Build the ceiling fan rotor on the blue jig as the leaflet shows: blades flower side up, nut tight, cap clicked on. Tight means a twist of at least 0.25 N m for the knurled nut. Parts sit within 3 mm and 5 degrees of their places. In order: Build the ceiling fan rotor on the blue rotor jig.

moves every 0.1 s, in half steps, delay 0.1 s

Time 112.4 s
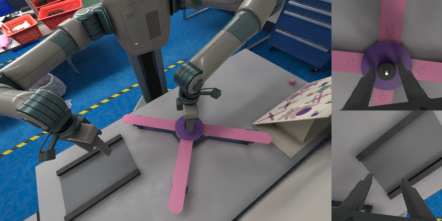C555 R424630300500600500402500522064e350580338 L507648332500600500513500401052e567555388

L499498503500486500500
L499498503500496500460
L501498502500500500460
L502498503500500500461
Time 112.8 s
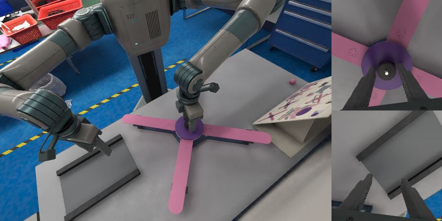C555 R424630300500600500402500522064e350580338 L507648332500600500533500406039e567554388

hold
L501498502500508500500
L501498502500546500500
L501498502500588500500
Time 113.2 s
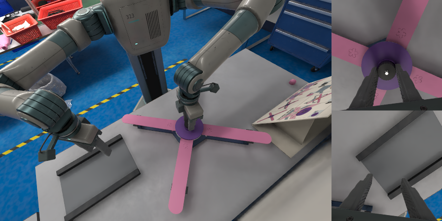C555 R424630300500600500402500522064e350580338 L507648332500600500525500403039e567554388

L501498502500620500500
L501498502500630500500
L501498502500634500500
L501498502500634500500e503520498
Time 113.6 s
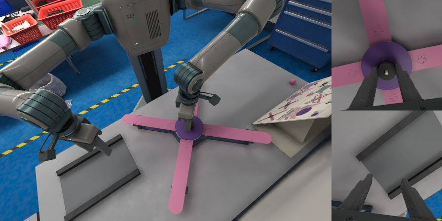C555 R424630300500600500402500522064e350580338 L507648332500600500452500412039e568558388

L501498502500634500500
L501498502500634500500
L501498502500634500500
L501498502500634500500
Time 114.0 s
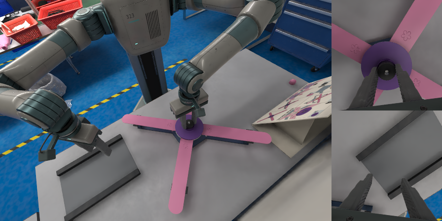C555 R424630300500600500402500522064e350580338 L507648332500600500403500475039e569561388

L501498502500634500500
L501498502500634500500e502514499
L501498502500634500500
L501498502500634500500
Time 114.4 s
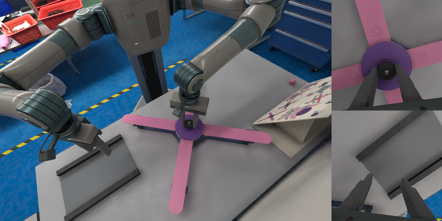C555 R424630300500600500402500522064e350580338 L507648332500600500410500544039e570564388

L501498502500634500500
L501498502500634500500
L499498503500634500500
L499498503500636500500e499510498
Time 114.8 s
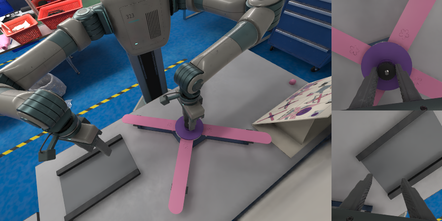C555 R424630300500600500402500522064e350580338 L507648332500600500481500598039e571567388

L499498503500636500500
L499500503500634500500
L499500503500634500500
L499500503500634500500
